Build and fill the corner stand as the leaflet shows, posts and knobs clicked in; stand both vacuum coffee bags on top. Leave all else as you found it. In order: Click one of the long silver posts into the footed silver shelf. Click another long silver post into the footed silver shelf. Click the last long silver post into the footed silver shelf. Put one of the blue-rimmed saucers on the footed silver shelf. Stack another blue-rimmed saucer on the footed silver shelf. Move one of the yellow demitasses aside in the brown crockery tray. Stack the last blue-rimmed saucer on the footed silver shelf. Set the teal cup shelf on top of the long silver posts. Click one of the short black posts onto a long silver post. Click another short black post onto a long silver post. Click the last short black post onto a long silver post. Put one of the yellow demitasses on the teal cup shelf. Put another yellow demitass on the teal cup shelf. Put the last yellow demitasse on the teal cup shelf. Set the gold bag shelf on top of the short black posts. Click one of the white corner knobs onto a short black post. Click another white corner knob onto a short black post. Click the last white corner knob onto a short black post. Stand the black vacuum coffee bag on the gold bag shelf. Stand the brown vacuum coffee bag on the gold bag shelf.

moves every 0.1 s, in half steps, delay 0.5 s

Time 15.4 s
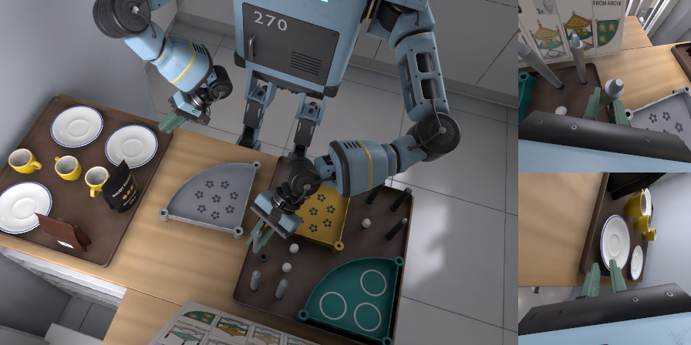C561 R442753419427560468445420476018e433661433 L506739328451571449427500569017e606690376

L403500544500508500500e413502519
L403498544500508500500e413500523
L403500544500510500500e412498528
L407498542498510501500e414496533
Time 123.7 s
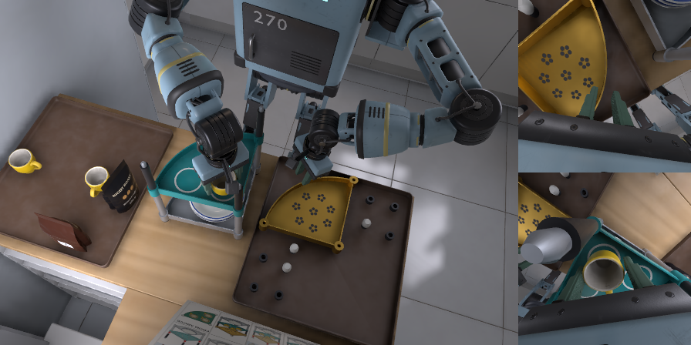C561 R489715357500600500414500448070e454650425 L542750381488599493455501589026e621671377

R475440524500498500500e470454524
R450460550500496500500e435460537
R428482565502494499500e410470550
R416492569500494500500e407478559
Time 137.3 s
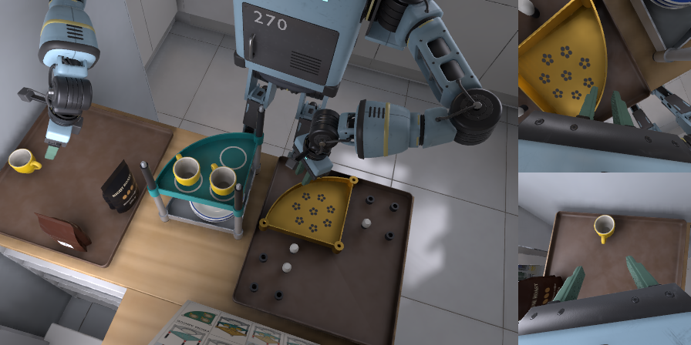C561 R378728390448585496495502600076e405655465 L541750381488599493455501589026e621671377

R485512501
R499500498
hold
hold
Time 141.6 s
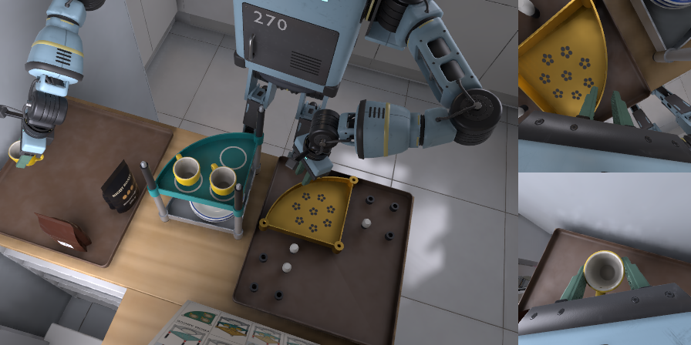C561 R355741389440579485476500597060e403667467 L541750380488599493455501589026e621671377

R586430490500462500500
R587430488500462500500
R585428488499462498500
R588428489499460498500
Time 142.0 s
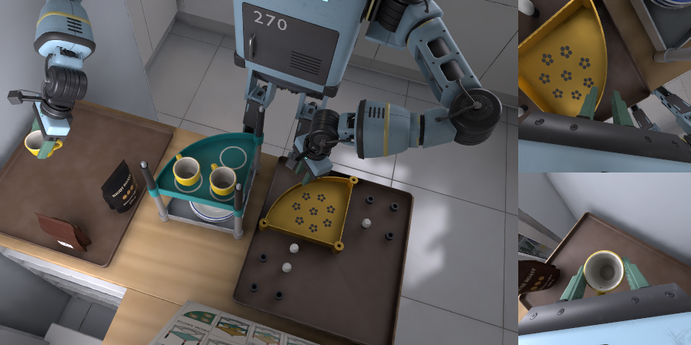C561 R373726387447579469449500586060e400658477 L541750381488599493455501589026e621671377

R586430490500460500500e505470509
R586434490500462500500e508468504
R586442490500462500500e508476497
R588456489500460500500e506482494
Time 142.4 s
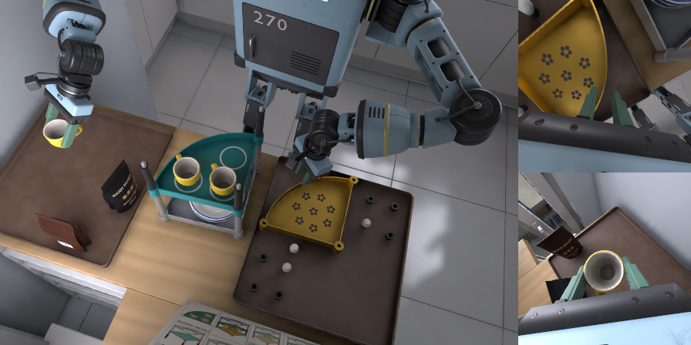C561 R391711385457579455427499568060e399652483 L542750381488599493455501589026e621671377

R586472492500460500500e507486489
R586484492500462500500e506490487
R586496492500462500500e507494483
R586512492500462500500e505500479
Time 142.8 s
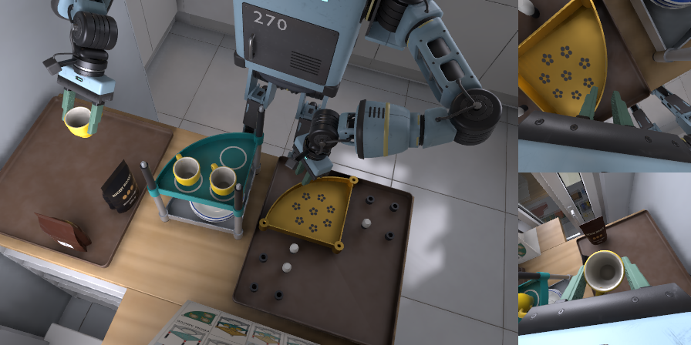C561 R410696383472579445410499545060e400646486 L542750381488599493455501589026e621671377

R587518494499460498500e506502476
R587520494499460498500
R588520496500462500500
R588520496500462500500
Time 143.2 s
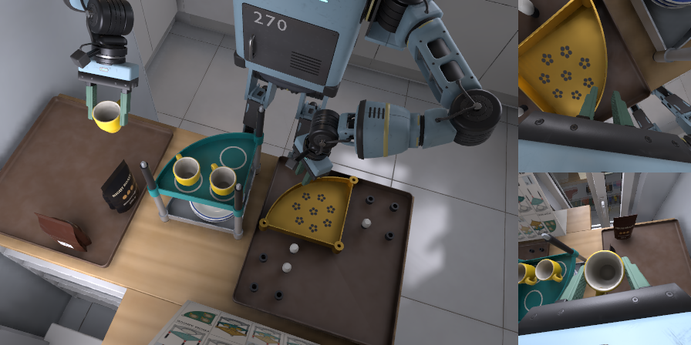C561 R429689381489579439401499517060e401642484 L541750380488599493455501589026e621671376

R588518496500462500500
R586518496500462500500e517502460
R586520496500462500500e520502456
R586520496499462498500e522506454
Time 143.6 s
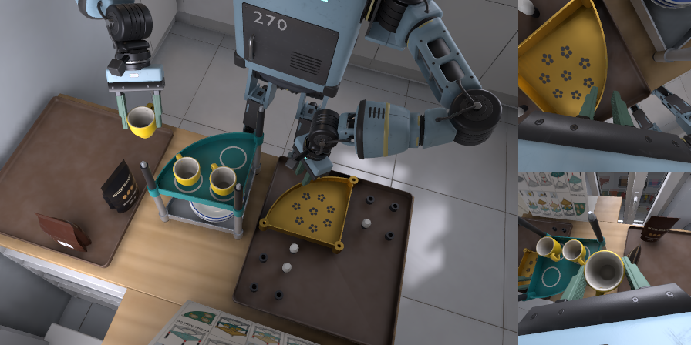C561 R447692379507579439401499488060e403643478 L541750381488599493455501589026e621671377

R584522497502462499500
R584518497500460500500
R582518498500462500500
R572526499499468498500
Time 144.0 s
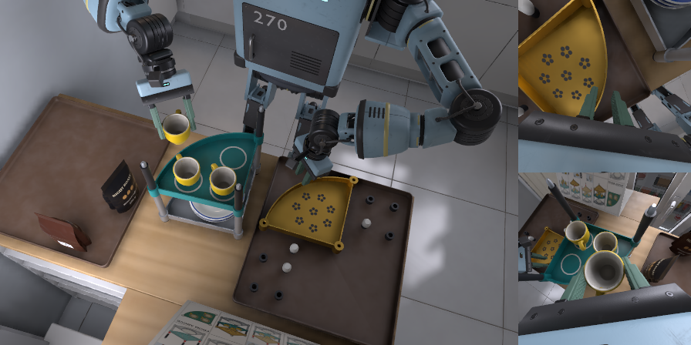C561 R466696378523579443408499460060e406644470 L542750381488599493455501589026e621671377

R558536500499474498500
R532542499500486500500e515518476
R511544500e508514487
R500536500e501514496
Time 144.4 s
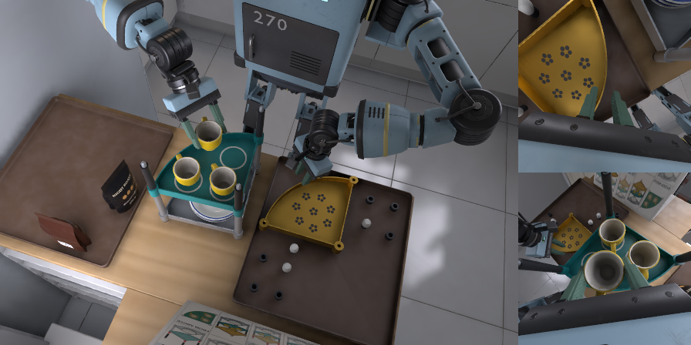C561 R485701378539579453423499436060e411646459 L541750381488599493455501589026e621671377

R499530503500500500500e499514496
R498516501e499506498
hold
hold
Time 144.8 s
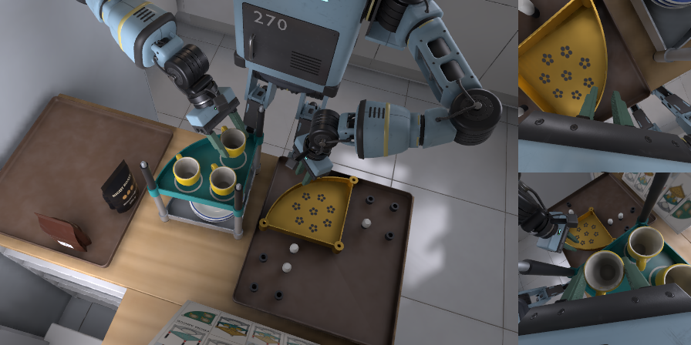C561 R497708377547579461437499422060e415651451 L542750380488599493455501589026e621671377

R500500500500500500500 L500496500
hold
L499498498
hold
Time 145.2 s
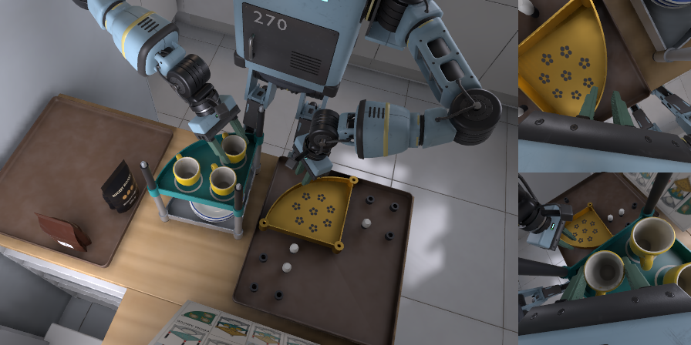C561 R497714377548579461437499422060e415653450 L541750381488599493455501589026e621671377

L500498500
hold
hold
hold
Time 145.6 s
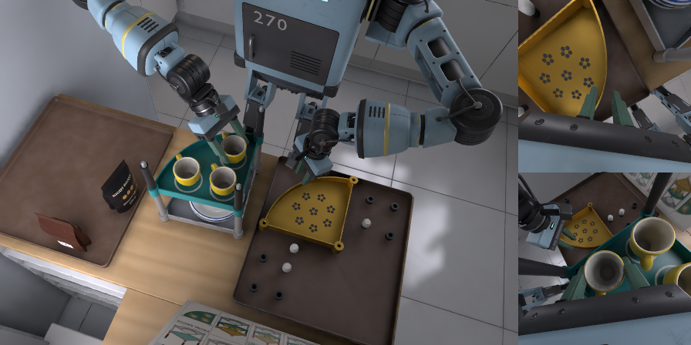C561 R497714377548579461437499422060e415653450 L541749381488599493455501589026e621670377

R500500500500500500510
hold
hold
hold
R497494503 L499506498
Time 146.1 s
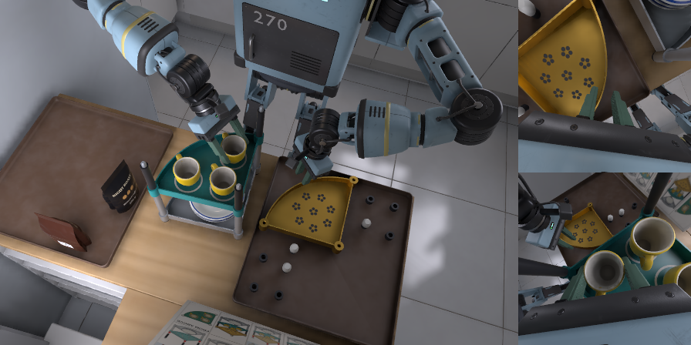C561 R497714377548579461437499422060e415653450 L541749381488599493455501589026e621670377

R485474512 L497528499
R471456519500502500496 L497552499503500501500
R456450518496512499500 L496558499
R447452513491522499500 L497550499500500500474
R443458508488528496500 L497528499
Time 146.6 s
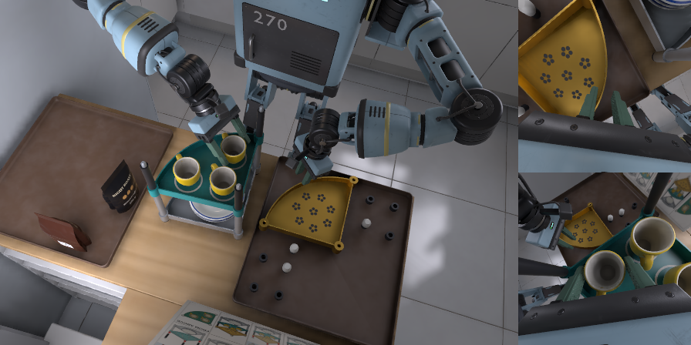C561 R497714377548579461437499422070e415653450 L541749381488599493455501589026e621670377

R441466502488532496500e473484554 L499510498
R441480500488532496500e477492549
R441494500488532496500e477506547
R437514502486534497500e475524543
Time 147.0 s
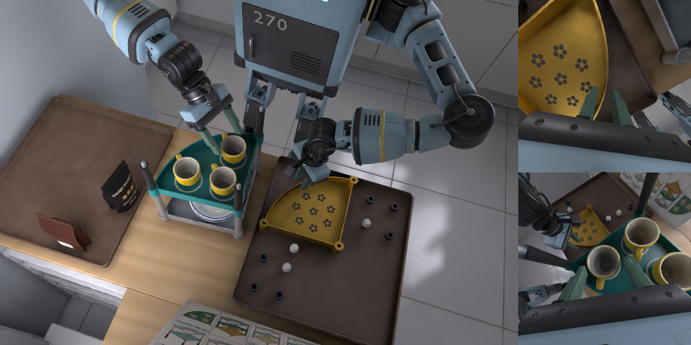C561 R491706381546578458434498425066e411650457 L541758380488599494455499589026e619675376

R435528502485534495500
R433542503485534495500
R432548501486534497500
R430552502486534497500
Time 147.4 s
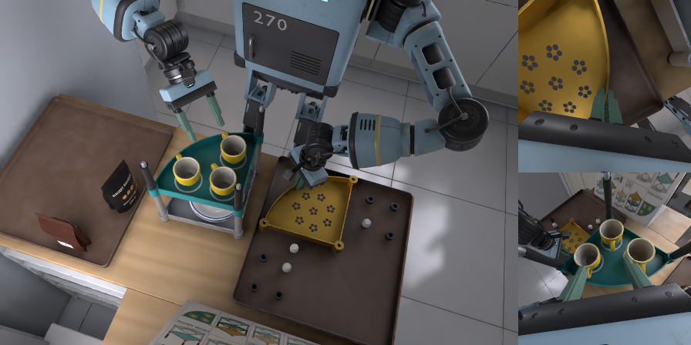C561 R479699381537572441419494442066e405647468 L541761380488599494455500589004e618678376

R431552504486532497500
R429554504486534497500
R431552504486534497500
R431552504486534497500e497544522
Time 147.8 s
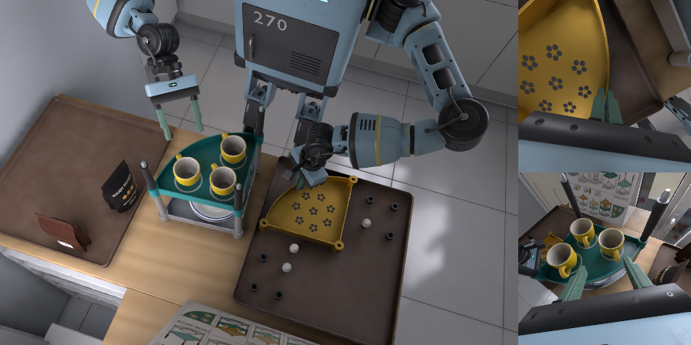C561 R465704382523564427407492464066e400655477 L541761380488599494455500589003e618678376

R432552506485534495500e499540522
R433552507485532495500e502542518
R433552507486532497500e503540514
R443544506489528498500
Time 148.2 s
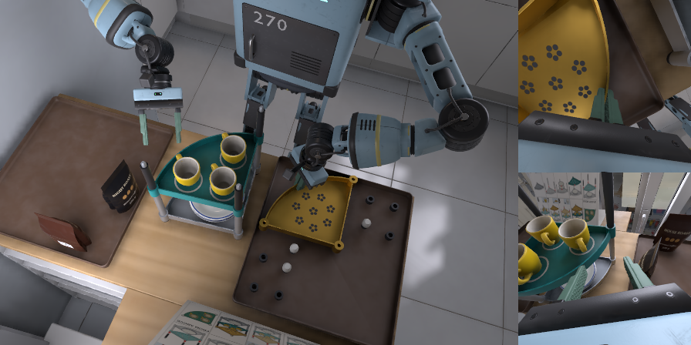C561 R450716383505556417401493489066e397668485 L541761380488599494455500589003e618678376

R459530504491520499500
R479516501496510499500
hold
R500500500
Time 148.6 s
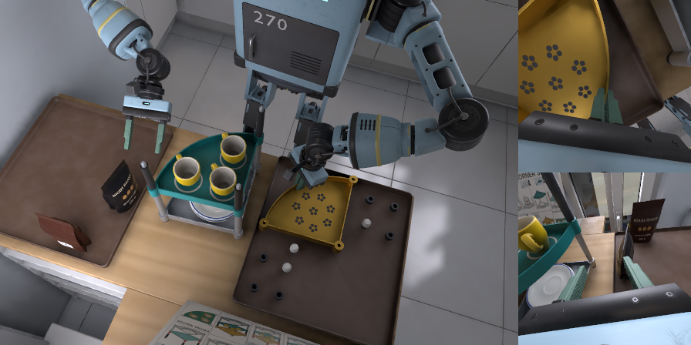C561 R436727384486548413401497514066e397677489 L541761380488599494455500589003e618677377

hold
L500496500
L500476500
L500452500
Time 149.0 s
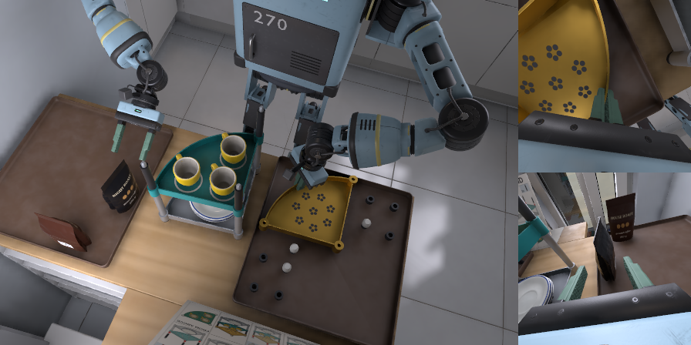C561 R426734385474542413404499529066e397683490 L541761380488599494455500589003e618677377

L497438499498500501500e506462498
L492430501
L484414502
L479398501
L477390502497500499500
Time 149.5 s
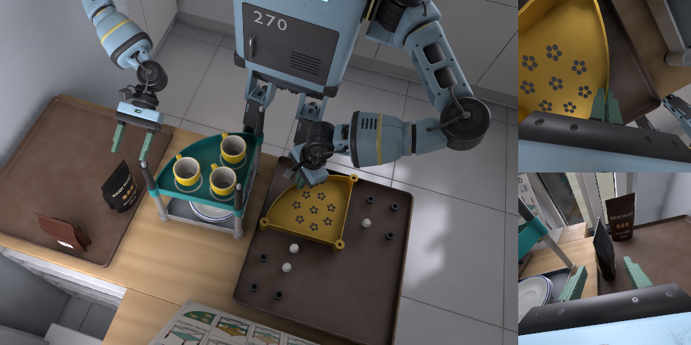C561 R426734385474542413404499529066e397683490 L541758380487599495454499589003e619677377

L475392503e485442499
L475392503e481440501
R500500500 L475390501500498500500e482440502
L477392502e481444505
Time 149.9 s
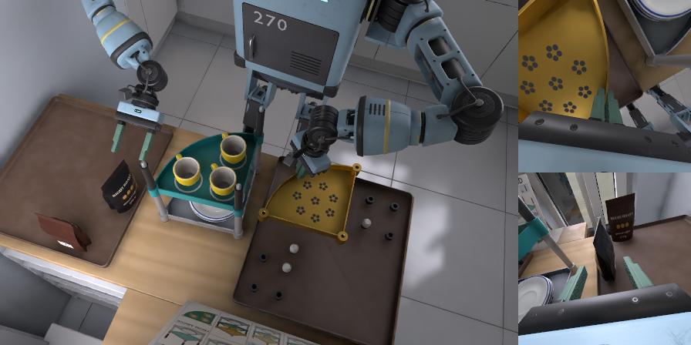C561 R426734385474542413404499529066e397683490 L538742380487599494454499589003e620669376

L477390502e479446508
L477390502e477446508
L474392503e472446510
L467394503497498499500e465446510
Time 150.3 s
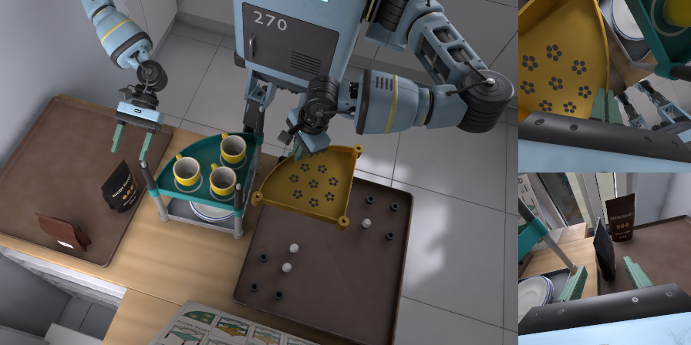C561 R426734385474542413404499529066e397683490 L533718381487599494454500589003e617657376

L456398503e454446513
L436424506e431456508
L414446508498498501500e414466508
L397478510498496501500e399480509
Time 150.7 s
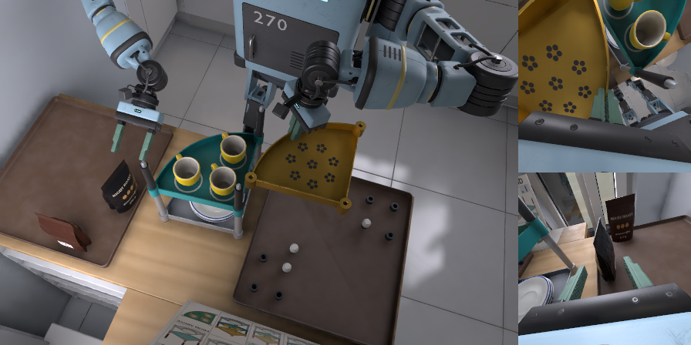C561 R426734385474542413404499529066e397683490 L529695381487599495453499589003e613645377

L393502509e396490512
L393518509498498501500e395500515
L393522509498496501500e394508519
L391520510e395510527
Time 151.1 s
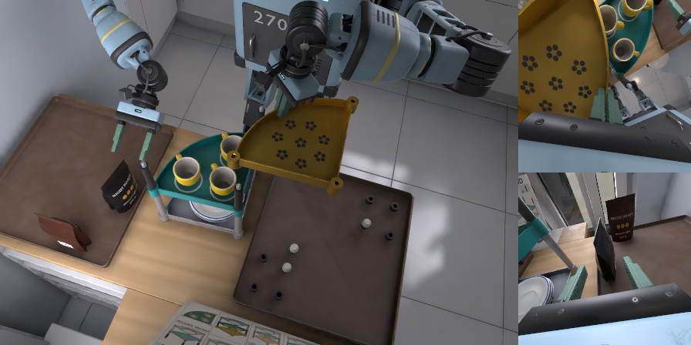C561 R427734385474542413404499529066e397683490 L517676383488599494453499588003e603634380

L397520510496496501500e399512532
L412518509e412514532
L434512505e434510528
L466506500
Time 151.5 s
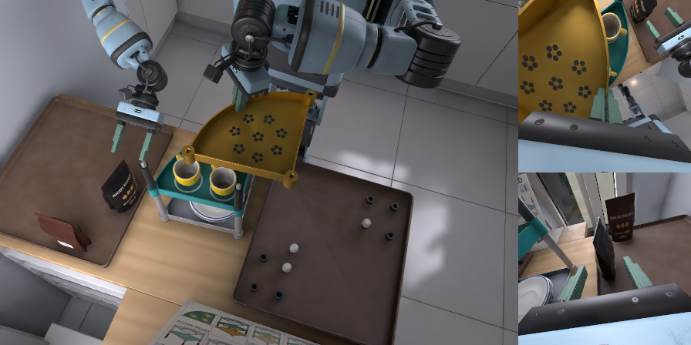C561 R426734385474542413404499529066e397683490 L494677385488599494451499587003e580632382

L491502499
L501500497
hold
hold
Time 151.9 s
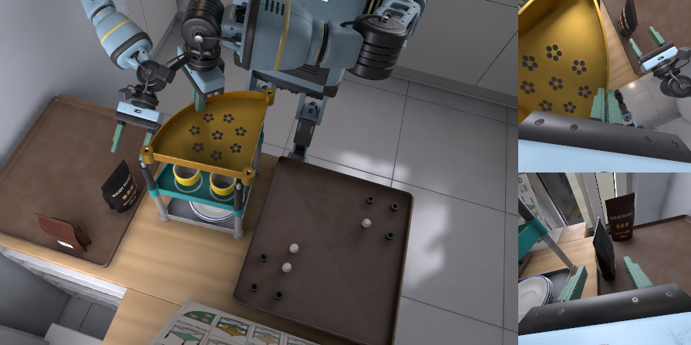C561 R426734385474542413404499529066e397683490 L474681387488599494449499586003e559635388

L500498500
L500498500497500497500
hold
hold
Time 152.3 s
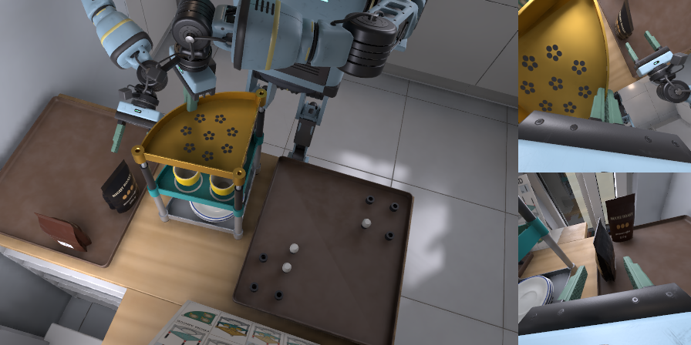C561 R426734385474542413404499529066e397683490 L471681387487599493449499586003e555636390

hold
hold
L502498499
hold
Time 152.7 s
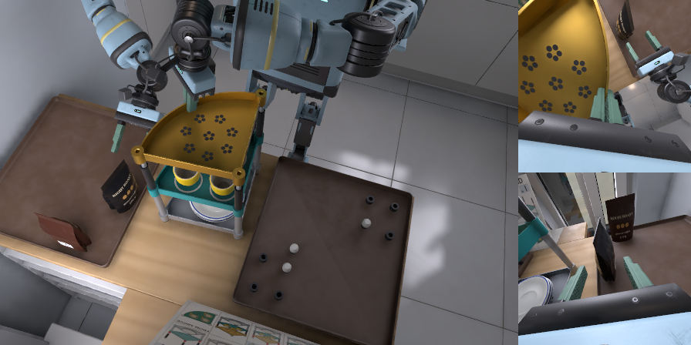C561 R426734385474542413404499529066e397683490 L471681387488599493449500586003e555636390

hold
L502500499
L504510499500500500500
L506520498502502499500
L504524499
L503520501
L501520502
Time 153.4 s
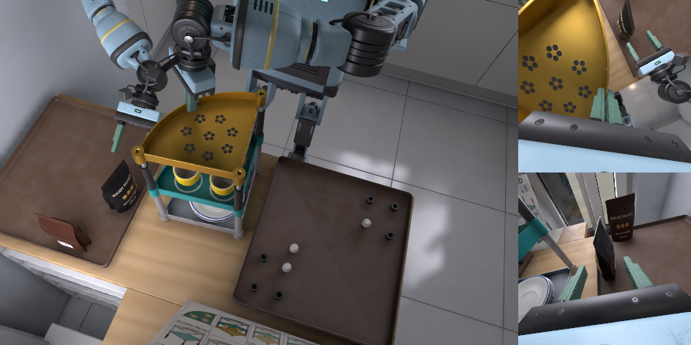C561 R426734385474542413404499529066e397683490 L471681387488599493449500586003e554636391

L500518500
L502514499
hold
hold
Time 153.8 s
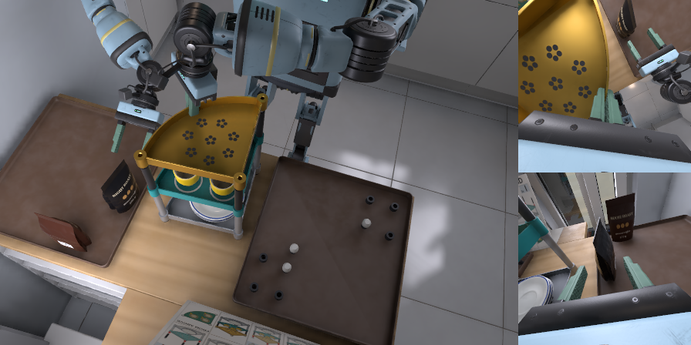C561 R426734385474542413404499529066e397683490 L472685387488599494449499586003e555638389

L500498500
hold
hold
hold
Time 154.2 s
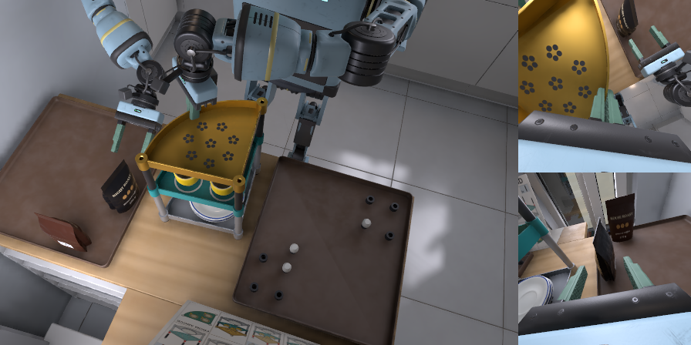C561 R426734385474542413404499529066e397683490 L472688387488599494450499586003e555639388

L500500500500500500517
hold
hold
hold
